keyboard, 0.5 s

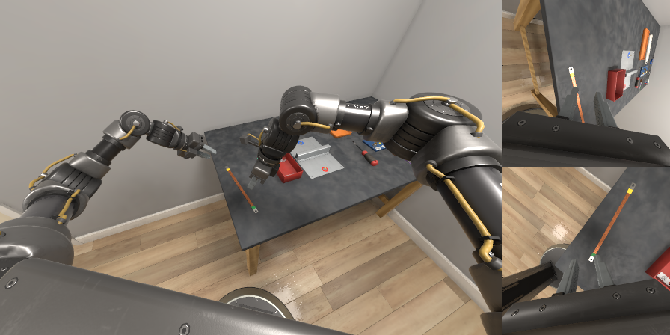R 6 453 350, -33 94 3, 31 8 95, 30. L -175 492 529, 63 72 29, 75 -66 2, 30. Base. Camera 630, 0 74 68, 100 0 0

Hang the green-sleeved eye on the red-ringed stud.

R> a2 f36 s10 k6 e16 l7 L> d18 f20 w12 k8 q5 j7
